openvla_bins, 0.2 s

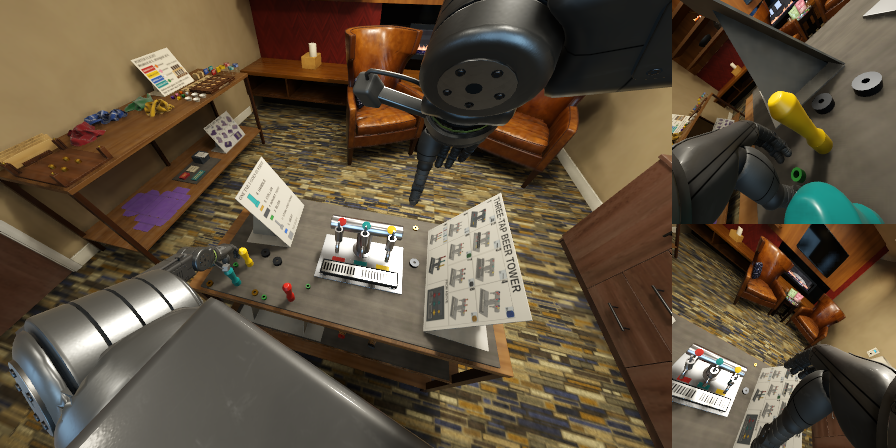R 128 -68 323, 0 64 77, 49 -67 56, 81, tips 13 -10 103, 18 89 104, 3 90 105, -11 90 102, -24 88 86. L -383 141 839, 0 64 77, -14 76 -64, 36, tips 13 -15 105, 20 -64 106, 6 -64 106, -8 -34 55, -18 -33 50. Base. Camera 774, 0 -64 -77

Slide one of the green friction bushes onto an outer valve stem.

128 128 128 128 128 128 255 128 128 128 128 128 128 128 128 128 128 128 128 128 128 128 128 133 134 128 128 128 115 128 128 128 128 128 128 128 128 128 128 128 128 128 128 128 128 128 128
